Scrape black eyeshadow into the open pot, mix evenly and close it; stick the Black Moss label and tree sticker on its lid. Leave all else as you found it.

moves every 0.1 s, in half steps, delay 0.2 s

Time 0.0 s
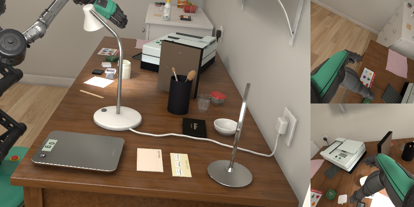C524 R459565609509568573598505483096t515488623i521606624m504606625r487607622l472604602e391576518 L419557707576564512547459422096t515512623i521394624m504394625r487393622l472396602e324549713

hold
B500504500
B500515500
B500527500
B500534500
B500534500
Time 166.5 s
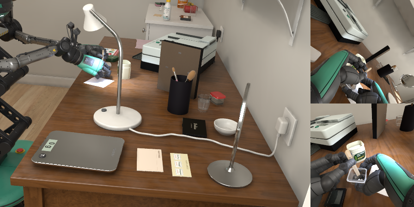C524 R450625613523571567595498470032t515521624i524567625m507568625r490543556l478542551e360596523 L450604616551503414414497449000t515458624i524446625m507446625r489457556l478458551e327602679

L504504498493500492500
L505502499498500487500
L504502500503498488500
L503500502507498495500
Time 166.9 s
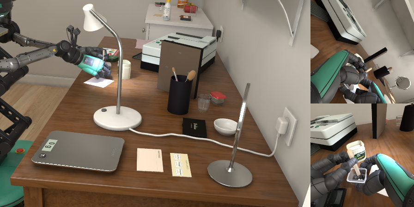C524 R450625613523571567595498470032t515521624i524567625m507568625r490543556l478542551e360596523 L451604615551494414414498449000t515458624i524446625m507446625r489457556l478458551e326603674

L498498503510500503500
L495498504508500509500
L494498503504500514500
L495498504506500513500
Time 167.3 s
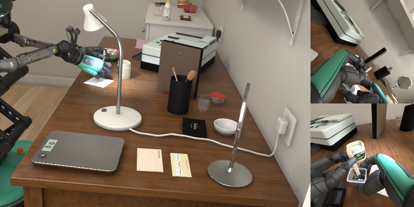C524 R450625613523571567595498470032t515521624i524567625m507568625r490543556l478542551e360596523 L451604616551498414414503449000t516458624i524445625m507447624r489457556l478458551e326604673

L497498505512502507500
L499498506514502499500e511492529
L503498506514500492500
L507500504509500489500
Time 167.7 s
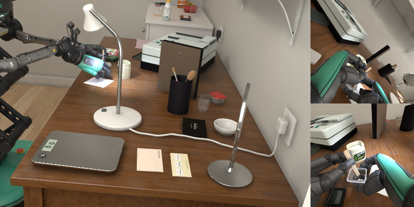C524 R450625613523571567595498470032t515521624i524567625m507568625r490543556l478542551e360596523 L450604617551507414414500449000t516458624i524446625m507446625r489457556l478458551e328602680

L506502501501500487500
L504502498493500492500
L501502494488500497500
hold
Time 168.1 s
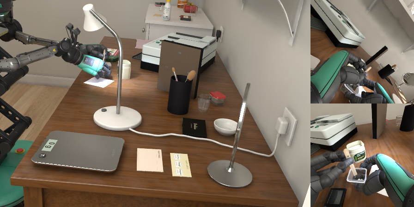C524 R450626613523571567595498470032t515521624i524567625m507568625r490543556l478542551e360596523 L451604617551506414414509449000t516458624i524445625m507447624r489457556l478458551e328602679

hold
Li498509497m499507497
hold
hold
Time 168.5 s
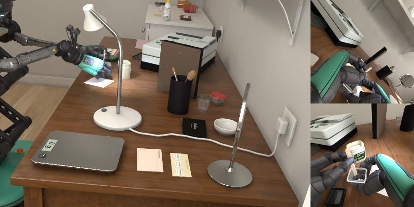C524 R450625613523571567595498470032t515521624i524567625m507568625r490543556l478542551e360596523 L452604617551502414414507449000t516458624i524445625m507447624r489457556l478458551e327603675

hold
hold
hold
hold
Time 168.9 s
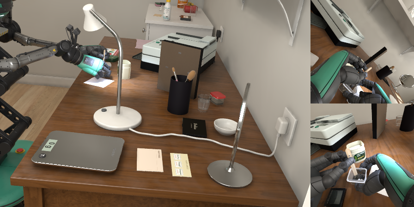C524 R450625613523571567595498470032t515521624i524567625m507568625r490543556l478542551e360596523 L451604617551502414414507449000t516458624i525445626m506447625r489457556l478458551e327603675

hold
hold
hold
hold
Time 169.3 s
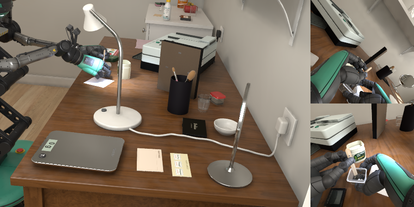C524 R450625613523571567595498470032t515521624i524567625m507568625r490543556l478542551e360596523 L451604617551502414414507449000t516458624i525445626m506447625r489457556l478458551e327603675

hold
hold
hold
hold
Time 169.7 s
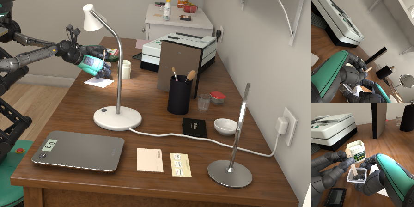C524 R450625613523571567595498470032t515521624i524567625m507568625r490543556l478542551e360596523 L451604617551502414414507449000t516458624i525445626m506447625r489457556l478458551e327603675

hold
hold
hold
L498498499494500499500
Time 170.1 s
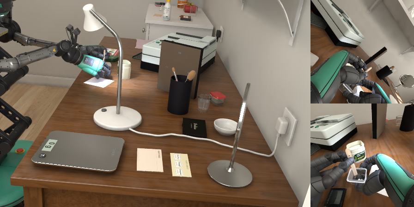C524 R450625613523571567595498470032t515521624i524567625m507568625r490543556l478542551e360596523 L451604617551502414414507449000t516458624i525445626m506447625r489457556l478458551e327603675

L499498497489500498500
L499498495488500500500
L499500495487500502500
L498502496489500503500
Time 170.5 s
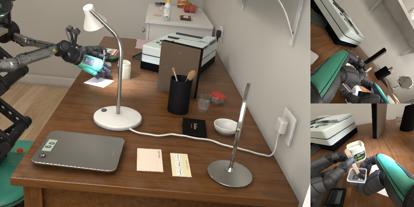C524 R450625613523571567595498470032t515521624i524567625m507568625r490543556l478542551e360596523 L451604617551499414414505449000t516458624i525446625m506446625r489457556l478458551e326603674

L498502496490500501500
L499502495490500501500
L499502495489500503500
L499500497494500506500
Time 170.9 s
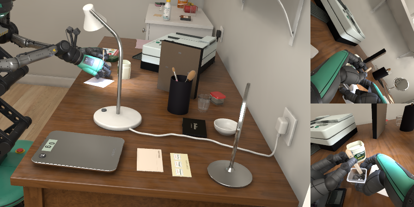C524 R450625613523571567595498470032t515521624i524567625m507568625r490543556l478542551e360596523 L451604615551491415414499449000t516458624i525446625m506446625r489457556l478458551e326604671

L496498500499502509500
L495496501501502510500
L496498500501500510500
L497498501506500506500
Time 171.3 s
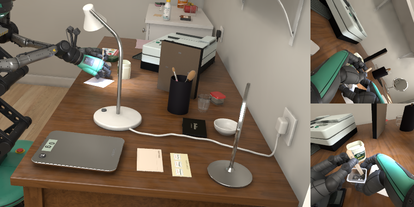C524 R450625613523571567595498470032t515521624i524567625m507568625r490543556l478542551e360596523 L450604615551491414414493449000t515458624i525446625m506446625r489457556l478458551e325603672

L500498504511500502500
L500496507512502500500
L500496504510502499500
L503498502506500494500
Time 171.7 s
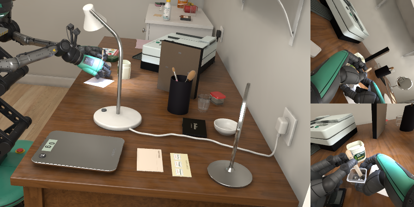C524 R450625613523571567595498470032t515521624i524567625m507568625r490543556l478542551e360596523 L450604615552497414415492449000t515458624i525446625m506446625r489457556l478458551e326603676

L504500500500500488500
L504502498493500489500
L503504495489498491500
L504504493488498493500
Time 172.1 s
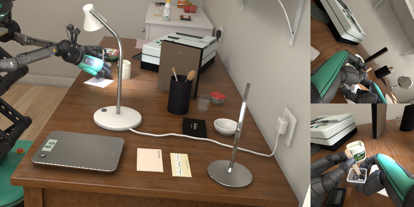C524 R450625613523571567595498470032t515521624i524567625m507568625r490543556l478542551e360596523 L451604616551497414414498449000t515458624i525446625m506446625r489457556l478458551e326603676

L504504493489500491500
L504502498493500492500
L504500500500500493500
L503500502503500495500
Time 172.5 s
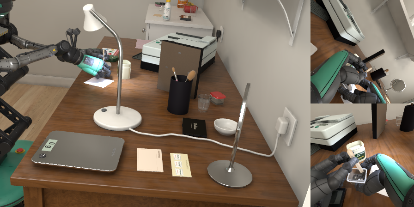C524 R450625613523571567595498470032t515521624i524567625m507568625r490543556l478542551e360596523 L451604615551486415414500449000t515458624i525446625m506446625r489457556l478458551e326604668

L501498503506500497500
L500498504507500500500
L500498504507500500500
L498498503504500505500
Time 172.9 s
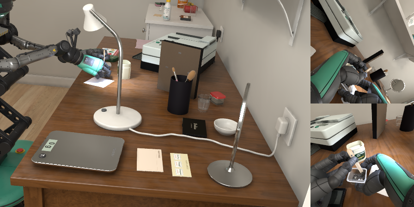C524 R450625613523571567595498470032t515521624i524567625m507568625r490543556l478542551e360596523 L452604615550487414414504449000t515458624i525446625m506447625r489457556l478458551e326604667

L496498500501500510500
L494498499500500512500
L494498499500500512500
L496498500501500510500t500483492i497509496
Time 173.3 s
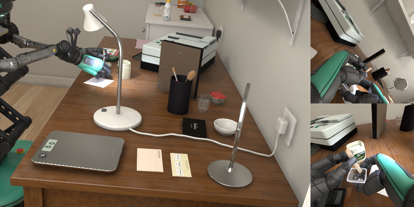C524 R450625613523571567595498470032t515521624i524567625m507568625r490543556l478542551e360596523 L451604616551492414414501449000t515458624i525446625m506446625r489457556l478458551e326604670

L495498501501500510500
L495496501501500510500
L497498501500500507500
L501500498496500500500
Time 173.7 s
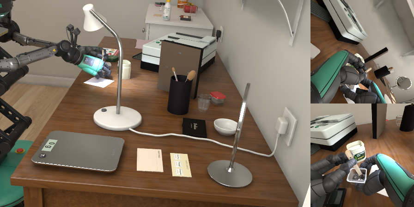C524 R450625613523571567595498470032t515521624i524567625m507568625r490543556l478542551e360596523 L450604616551497414414494449000t515458624i524447625m506446625r489457556l478458551e326603675

L503502495492500493500
L505502496494500490500
L504500498497500489500
L504500500499500490500
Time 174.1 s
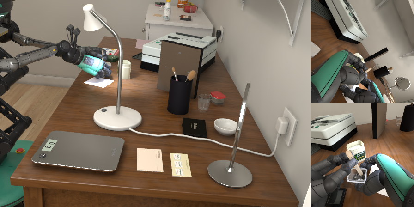C524 R450625613523571567595498470032t515521624i524567625m507568625r490543556l478542551e360596523 L450604615551493414414494449000t515458624i524447625m506446625r489457556l478458551e326603674

L504500500498498492500
L503498499499498495500
hold
hold
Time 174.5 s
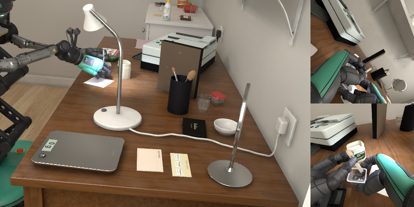C524 R450625613523571567595498470032t515521624i524567625m507568625r490543556l478542551e360596523 L451604615551488415414499449000t515458624i524447625m506447625r489457556l478458551e326604669

hold
L500500500
hold
hold
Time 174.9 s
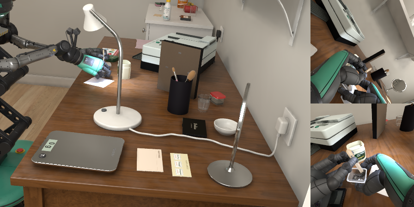C524 R450625613523571567595498470032t515521624i524567625m507568625r490543556l478542551e360596523 L451604615551488415414499449000t515458624i524447625m506447625r489457556l478458551e326604668

hold
hold
hold
hold
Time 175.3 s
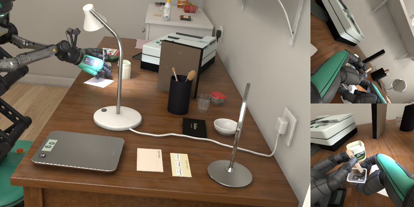C524 R450625613523571567595498470032t515521624i524567625m507568625r490543556l478542551e360596523 L451604615551488415414499449000t515458624i524447625m506447625r489457556l478458551e326604668

hold
hold
hold
hold
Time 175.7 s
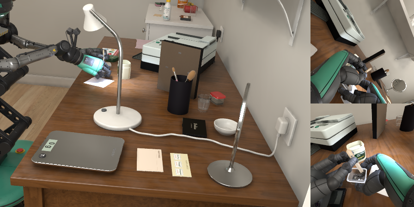C524 R450625613523571567595498470032t515521624i524567625m507568625r490543556l478542551e360596523 L451604615551488415414499449000t515458624i524447625m506447625r489457556l478458551e326604668

hold
hold
hold
hold
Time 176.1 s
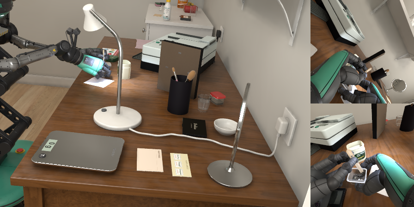C524 R450625613523571567595498470032t515521624i524567625m507568625r490543556l478542551e360596523 L451604615551488415414499449000t515458624i524447625m506447625r489457556l478458551e326604668

L498498499507500504500
L496498500514502508500
L495496501514502512500
L495496501508500514500
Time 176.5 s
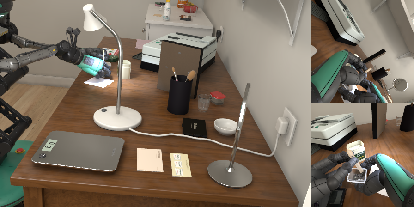C524 R450625613523571567595498470032t515521624i524567625m507568625r490543556l478542551e360596523 L451604615551491415414499448000t515458624i524447625m506446625r489457556l478458551e326604669

L495496501505500515500e513490549
L495498501506502513500
L497496505508502507500
L500498504507500500500
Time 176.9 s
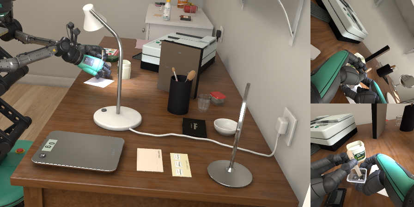C524 R450625613523571567595498470032t515521624i524567625m507568625r490543556l478542551e360596523 L450604615551504414414494449000t515458624i524447625m506446625r489457556l478458551e328602679

L503498502504500493500
L505502499500500488500
L506502497497500485500
L505502499496500484500
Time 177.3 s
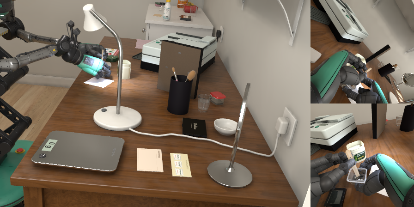C524 R450625613523571567595498470032t515521624i524567625m507568625r490543556l478542551e360596523 L450604616551506414414497449000t515458624i524447625m506446625r489457556l478458551e329601683

L505502499494500487500
L504504498496500491500t502483493i498507497m499508495
L502502501501498494500
L501500503506498497500
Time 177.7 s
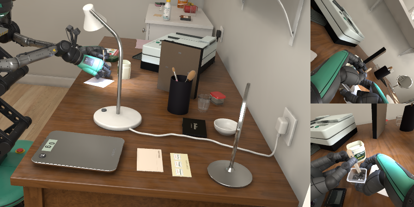C524 R450625613523571567595498470032t515521624i524567625m507568625r490543556l478542551e360596523 L451604615551498414414505449000t515458624i524447625m506446625r489457556l478458551e327603673

L501498505511500497500
L501496505513500498500
L500498507512500500500
L500498504510500499500
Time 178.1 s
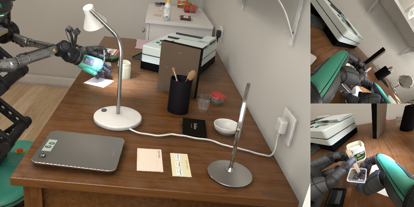C524 R450625613523571567595498470032t515521624i524567625m507568625r490543556l478542551e360596523 L452604616551500414415509449000t515458624i523446625m506447624r489457556l478458551e327604672

L500498504510500499500
L500498504509500501500
L499498502501500505500
L497500498495498509500
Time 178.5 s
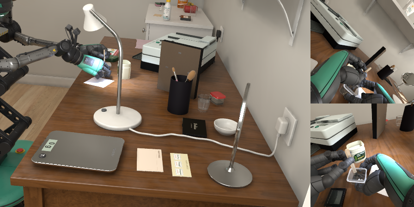C524 R450625613523571567595498470032t515521624i524567625m507568625r490543556l478542551e360596523 L452604617552507415415514450000t515458624i523446625m506447624r489457556l478458551e327603676

L496500495492500507500t500483494i499508497m500508497
L499500495491500504500
L500500496492500502500
L498500496492500502500
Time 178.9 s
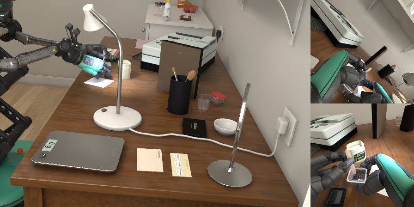C524 R450625613523571567595498470032t515521624i524567625m507568625r490543556l478542551e360596523 L451604617551507414414509449000t515458624i524446625m506446625r489457556l478458551e328603678

L496500495492500507500
L495498497491500511500
L495498497492500514500
L495500497493500512500
